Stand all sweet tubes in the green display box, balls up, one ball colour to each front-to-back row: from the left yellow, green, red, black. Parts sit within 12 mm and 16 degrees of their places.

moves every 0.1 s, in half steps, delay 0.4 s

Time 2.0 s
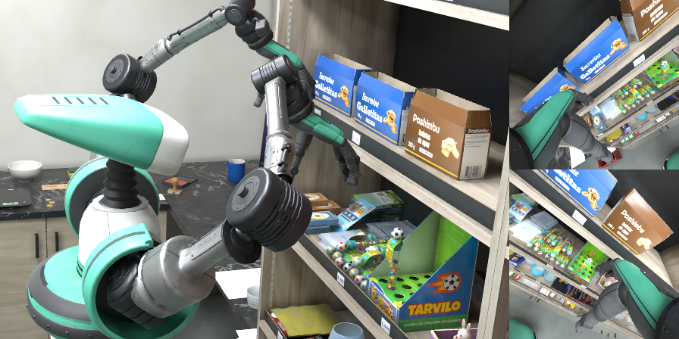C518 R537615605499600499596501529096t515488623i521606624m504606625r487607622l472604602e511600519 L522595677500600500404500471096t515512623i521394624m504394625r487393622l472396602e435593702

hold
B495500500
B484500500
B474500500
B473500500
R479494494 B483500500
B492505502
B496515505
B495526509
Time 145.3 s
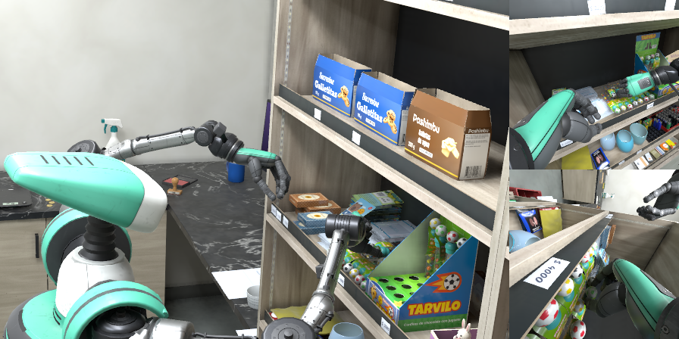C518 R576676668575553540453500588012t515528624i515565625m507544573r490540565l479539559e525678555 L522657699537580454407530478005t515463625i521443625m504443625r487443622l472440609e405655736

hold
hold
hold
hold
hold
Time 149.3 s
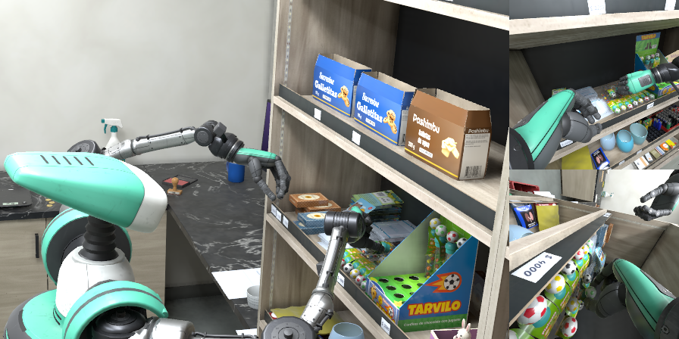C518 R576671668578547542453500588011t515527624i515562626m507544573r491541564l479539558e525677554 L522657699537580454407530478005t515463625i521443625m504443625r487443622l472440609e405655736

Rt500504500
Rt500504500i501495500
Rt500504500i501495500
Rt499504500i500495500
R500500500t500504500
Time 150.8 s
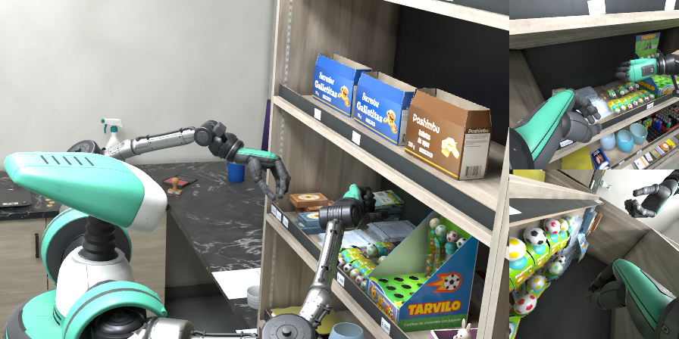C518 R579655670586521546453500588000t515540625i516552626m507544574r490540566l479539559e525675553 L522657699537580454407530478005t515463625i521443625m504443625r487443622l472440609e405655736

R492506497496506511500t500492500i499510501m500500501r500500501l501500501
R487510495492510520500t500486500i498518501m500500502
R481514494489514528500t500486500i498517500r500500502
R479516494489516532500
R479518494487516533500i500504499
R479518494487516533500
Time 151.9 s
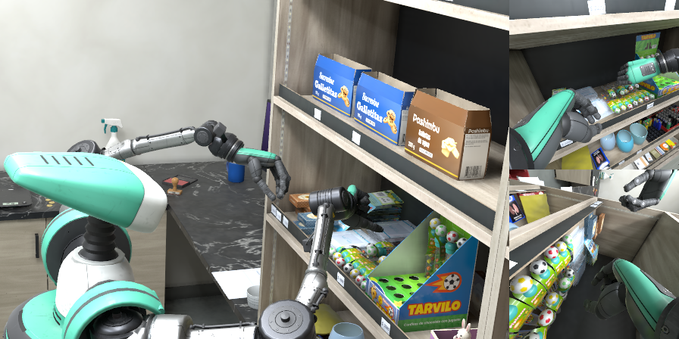C518 R573661667581551530466498594018t515524624i515570625m507544574r490541566l479539559e525670557 L522657699537580454407530478005t515463625i521443625m504443625r487443622l472440609e405655736

hold
hold
hold
hold
hold
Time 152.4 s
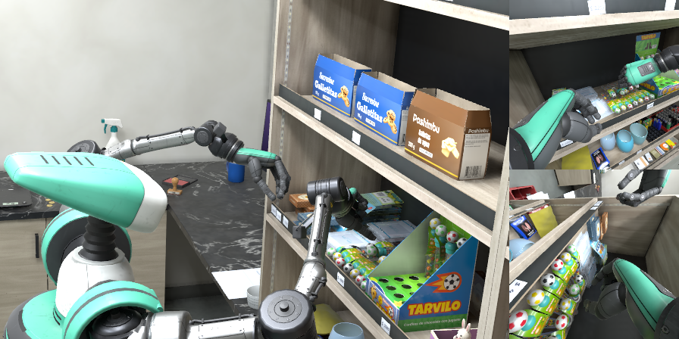C518 R570665666574564520474500597019t515523624i515570625m507544574r490541566l479539559e524667560 L522657699537580454407530478005t515463625i521443625m504443625r487443622l472440609e405655736

hold
hold
hold
hold
hold
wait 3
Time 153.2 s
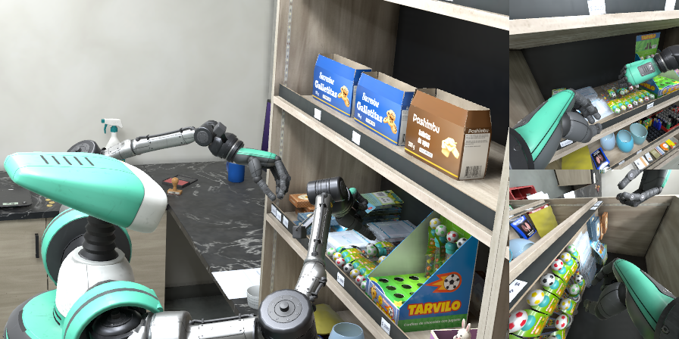C518 R571665666574564520474500597019t515523624i515570625m507544574r490541566l479539559e524667560 L522657699537580454407530478005t515463625i521443625m504443625r487443622l472440609e405655736

hold
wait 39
R503508501500498500500
R507518501501496497500
R512534501501492497500
R512542501502490495500
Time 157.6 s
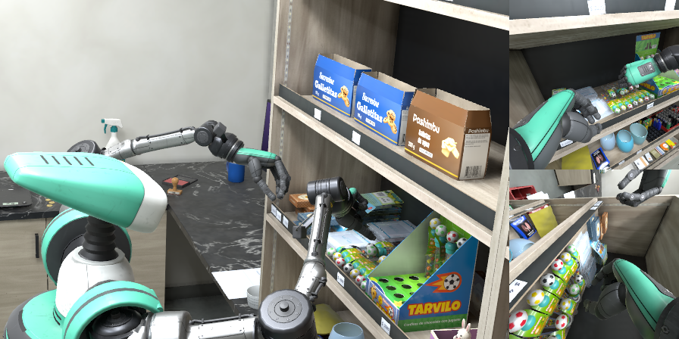C518 R571665666574564520474500597019t515523624i515570625m507544574r490541566l479539559e524667560 L522657699537580454407530478005t515463625i521443625m504443625r487443622l472440609e405655736

R512540503501492497500e502520490
R512532503501496497500e501512493
R508520503
R505518502
hold
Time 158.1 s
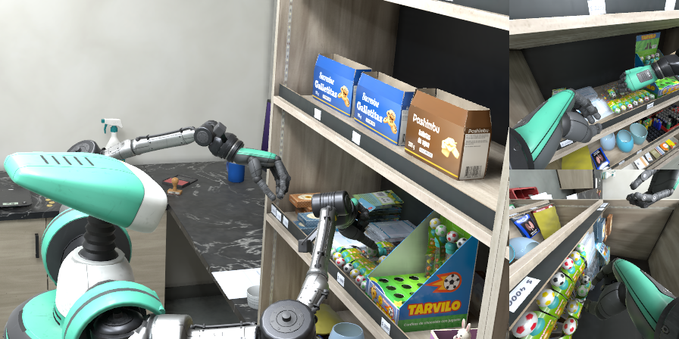C518 R573672667574562525469500595019t515523624i515570625m507544574r490541566l479539559e525671559 L522657699537580454407530478005t515463625i521443625m504443625r487443622l472440609e405655736

hold
hold
Rt500506500i500495500
hold
R500500500
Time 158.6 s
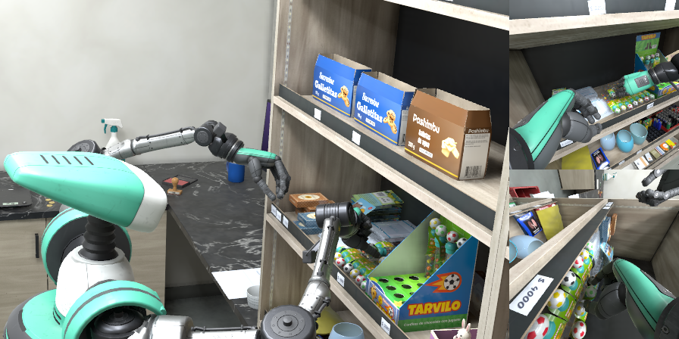C518 R574676667575562526468500595019t515523624i515570625m507544574r490541566l479539559e525674558 L522657699537580454407530478005t515463625i521443625m504443625r487443622l472440609e405655736

Rt500505500i500495500
Rt500501500i500499500
Rm500500499r500500499l500500499
Ri500499499
Rm500500498r500500498
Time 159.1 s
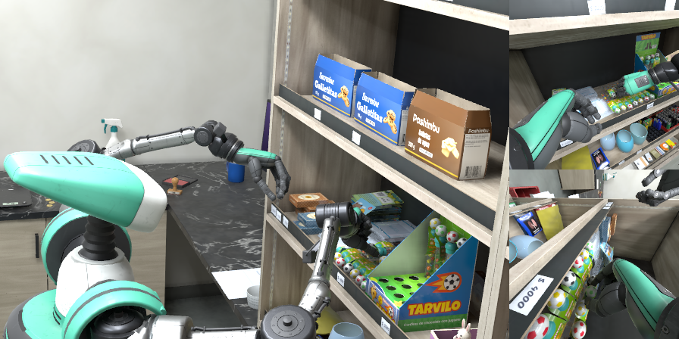C518 R574676667575562526468500595012t515528624i515566625m507544574r490541566l479539559e525674558 L522657699537580454407530478005t515463625i521443625m504443625r487443622l472440609e405655736

Rt500503499i500497499
Ri500498500
hold
hold
hold
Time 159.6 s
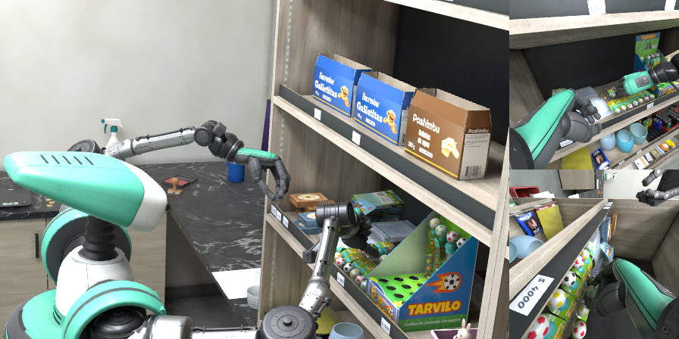C518 R574676667575562525468500595011t515528625i515565625m507544573r490541565l479539559e525674558 L522657699537580454407530478005t515463625i521443625m504443625r487443622l472440609e405655736

Rt500502500
hold
hold
hold
hold
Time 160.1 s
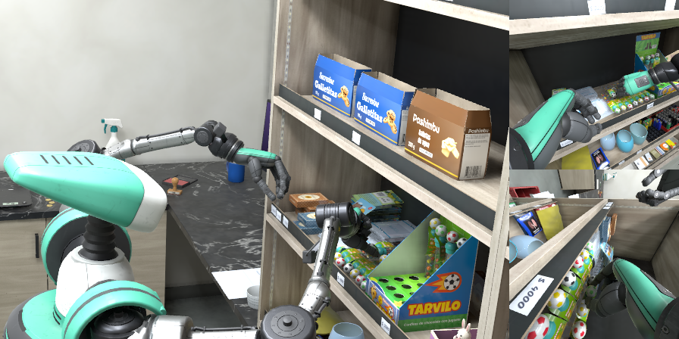C518 R574676667575562526468500595011t515529624i515565626m507544572r490541564l479539558e525674558 L522657699537580454407530478005t515463625i521443625m504443625r487443622l472440609e405655736

hold
R500492500503500496500
R497480499503500492500
R497466499506500484500
R497452499508500476500
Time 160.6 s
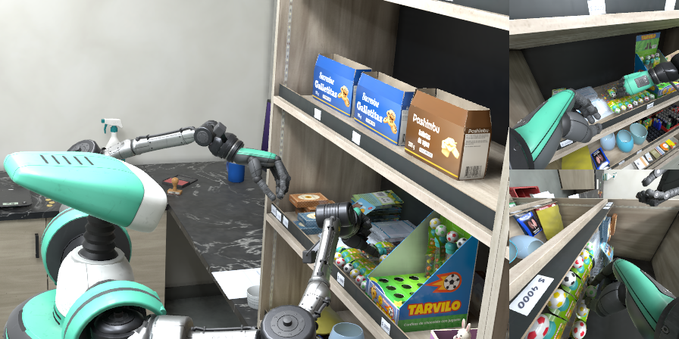C518 R574676667575562526468500595011t515529625i515565626m507544572r490541564l479539558e525674558 L522657699537580454407530478005t515463625i521443625m504443625r487443622l472440609e405655736

R502446499510500471500
R505442502511500468500
R513444505510500466500
R516446506510500466500
R521452507510500466500
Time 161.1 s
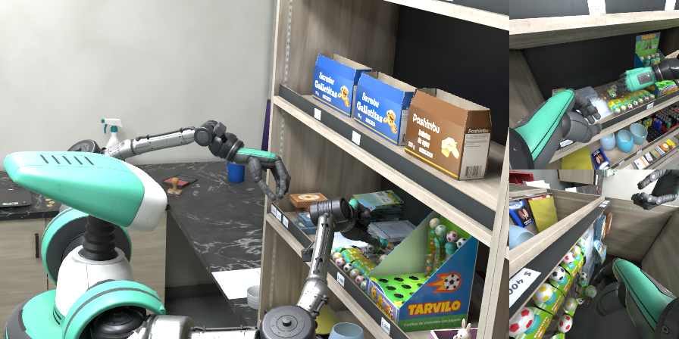C518 R575668667582550528468500595011t515529625i515565626m507544572r490541564l479539558e525673556 L522657699537580454407530478005t515463625i521443625m504443625r487443622l472440609e405655736

R524456508510498466500
R529464510511498468500
R529470510510500471500
R524480508508500476500
R516488506506500484500
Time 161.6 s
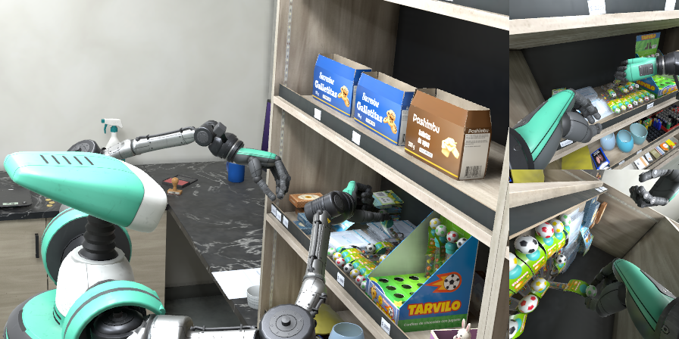C518 R579654669592522531468500595011t515529625i515565626m507544572r490541564l479539558e525672555 L522657699537580454407530478005t515463625i521443625m504443625r487443622l472440609e405655736

R507494501503500492500
R502496499
R500498500501500497500
hold
hold
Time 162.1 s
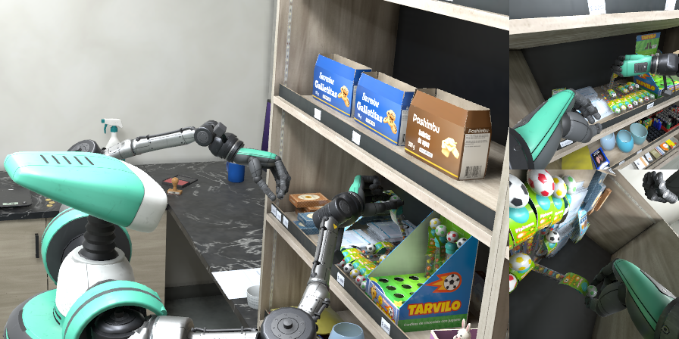C518 R585647671595501533467500595011t515529625i515565626m507544572r490541564l479539558e525674557 L522657699537580454407530478005t515463625i521443625m504443625r487443622l472440609e405655736

hold
R499500498
hold
hold
hold
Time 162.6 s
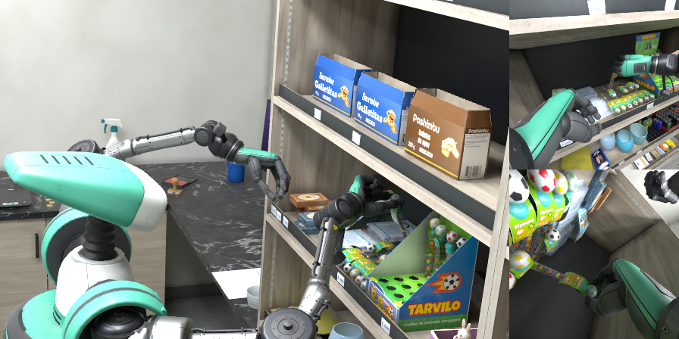C518 R585647671595500533467500595011t515529625i515565626m507544572r490541564l479539558e525675557 L522657699537580454407530478005t515463625i521443625m504443625r487443622l472440609e405655736

hold
hold
hold
R500498500t501503499i501495499
Rt501508498i502491498m499500499r500500499l500500499
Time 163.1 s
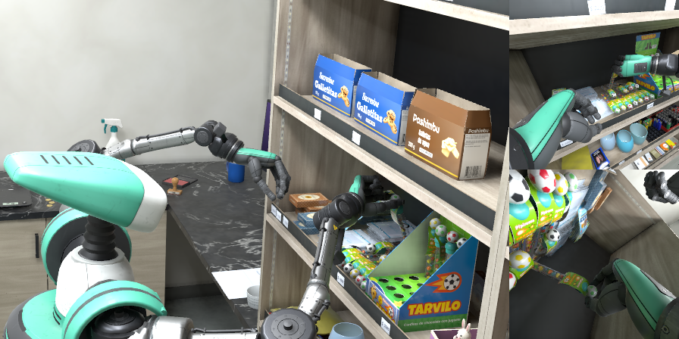C518 R585647671594500533467500594011t515529625i515565626m507544572r490541564l479539558e525675557 L522657699537580454407530478005t515463625i521443625m504443625r487443622l472440609e405655736

R500496500t501512496i502487496m500500497r500500497l500500497
R500492500t501513496i502487496
R495484498m500500497r500500497
R488474497m500500497r499500497l501501498e497482495
R470460492501502502500m500500497l501501498e496476491
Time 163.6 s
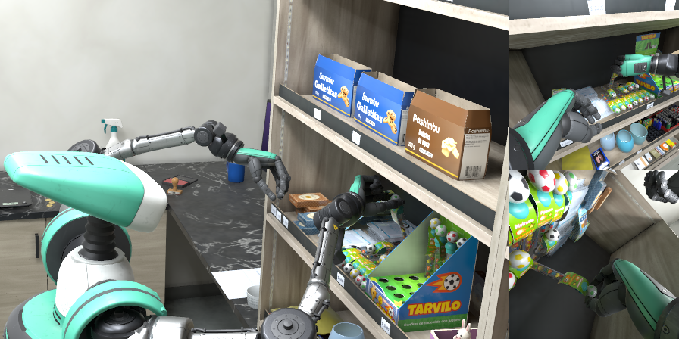C518 R585647671595500533467500595009t515529624i516564625m506544572r490541564l479539558e525675557 L522657699537580454407530478005t515463625i521443625m504443625r487443622l472440609e405655736

R451454486499504503500m500500497r500500497l501501498
R430448480500508504500m500500497r500501497l500500498
R415460477498512505500
R402468476501516506500m500500497l500501498
R397480475504518503500
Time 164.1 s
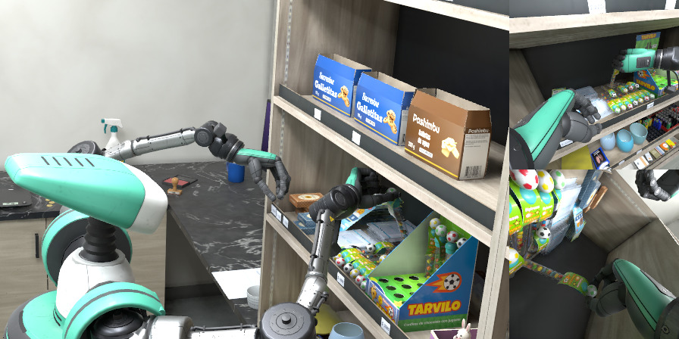C518 R582641670595501532468500595009t515530624i516563625m507544567r490540560l479540554e525672557 L523657699537580454407530478005t515463625i521443625m504443625r487443622l472440609e405656736

R396490473505520502500m500501498r500501499l500501499
R402494467505520502500e495478503
R426496453505518502500e493480486
R457498434505516502500e492490464
R490498416503512501500e489504441
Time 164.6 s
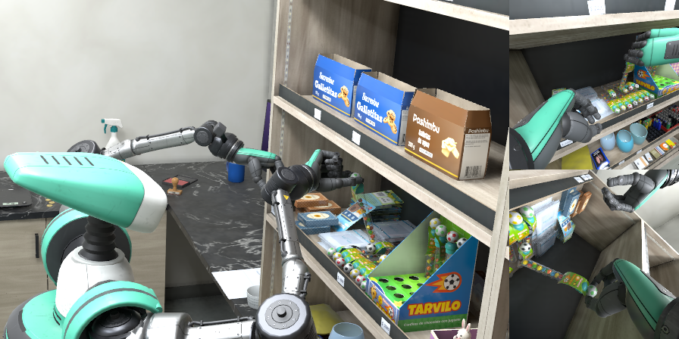C518 R559633663598503521479498598009t515530624i516563625m507544563r490541557l479541551e524666555 L522657699537580454407530478005t515463625i521443625m504443625r487443622l472440609e405656736

R514502404501508502500e483514419
R525502399501506502500
R525502399501506502500
R522500403501506502500
R521500405500506500500
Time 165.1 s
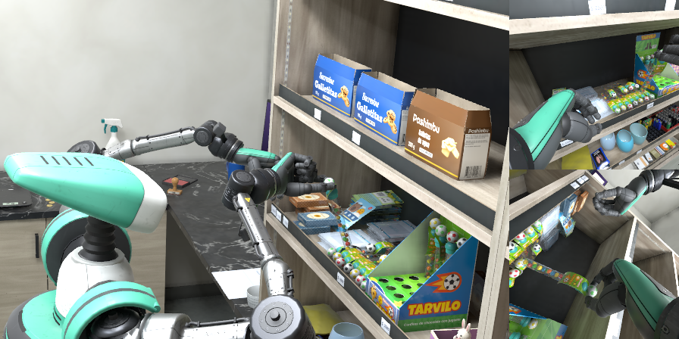C518 R546632648600503508492494600009t515530624i516563625m507545562r490542556l478542551e522664548 L522656699537580454407530478005t515463625i521443625m504443625r487443622l472440609e405656736

R519500415500506500500
R519500429
R516498446
R511500463
R505500482
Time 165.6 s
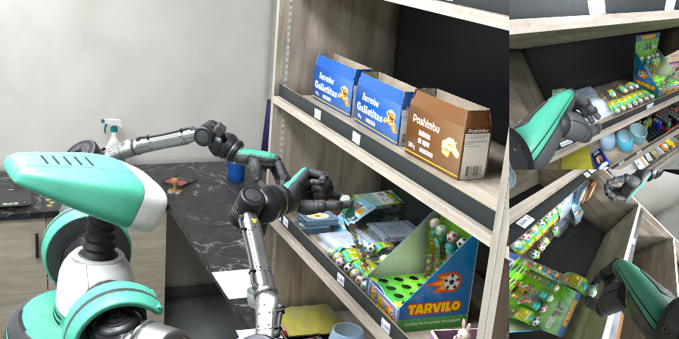C518 R552632623600504504497493600009t515530624i516563625m507545562r490542556l478542551e514670525 L522657699537580454407530478005t515463625i521443625m504443625r487443622l472440609e405656736

hold
hold
hold
hold
hold
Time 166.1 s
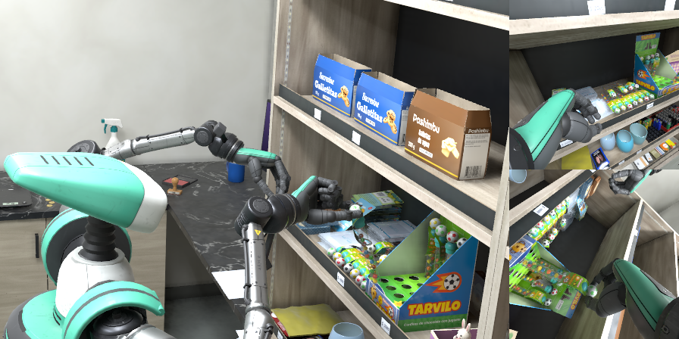C518 R555632612600504502498493600009t515530624i516563625m507545562r490542556l478542551e507673515 L522657699537580454407530478005t515463625i521443625m504443625r487443622l472440609e405656736

hold
hold
R500498500
R504500503502500499500t501511498i501489497r499501499
R518504509503500496500t501510498i501490497
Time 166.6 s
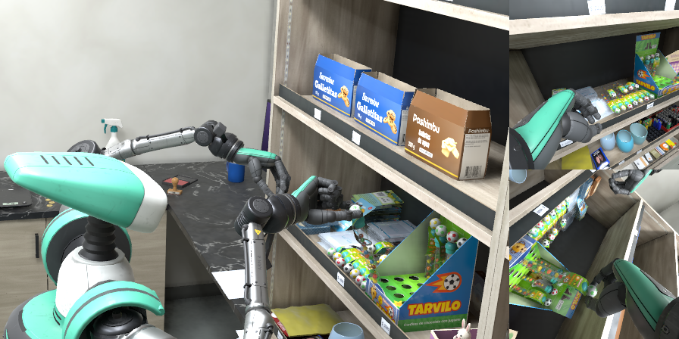C518 R555633612600504502498493600009t515530624i516563625m507545562r490542556l478542551e507673515 L522657699537580454407530478005t515463625i521443625m504443625r487443622l472440609e405655736

R534508515502500495500t501509498
R552506519i501491498
R561502521
R566502521t500508498i501492498e518498524
R562502517
R551500513
R538502510
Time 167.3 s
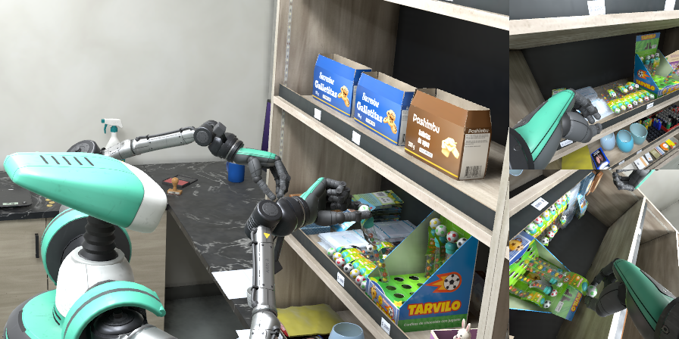C518 R561633615600502502498492600009t515530624i515563625m507545562r490543556l478542551e509674517 L522657699537580454407530478005t515463625i521443625m504443625r487443622l472440609e405655736

R521500506
hold
hold
hold
hold
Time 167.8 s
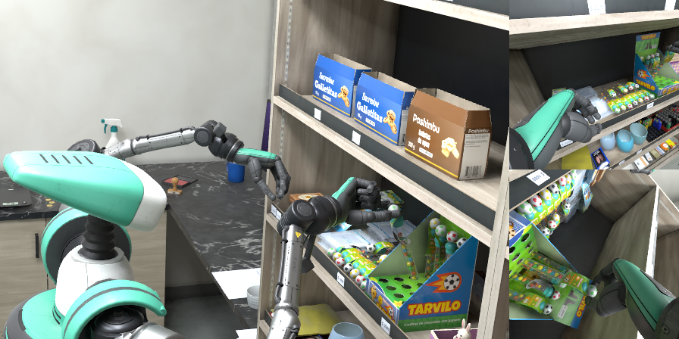C518 R576634619600502502498492600010t515530624i515564625m507545562r490543556l478542551e513674523 L522657699537580454407530478005t515463625i521443625m504443625r487443622l472440609e405655736

R500498500
hold
hold
hold
hold
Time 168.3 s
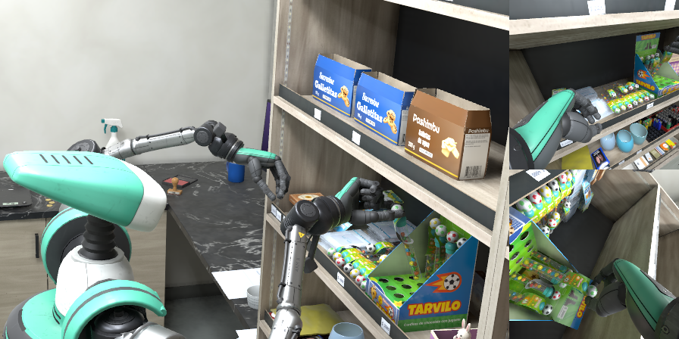C518 R576634619600501502498492600010t515530624i515564625m507545562r490543556l478542551e513674523 L522657699537580454407530478005t515463625i521443625m504443625r487443622l472440609e405655736

hold
R499508498
R497514499
R499518498
R499514498
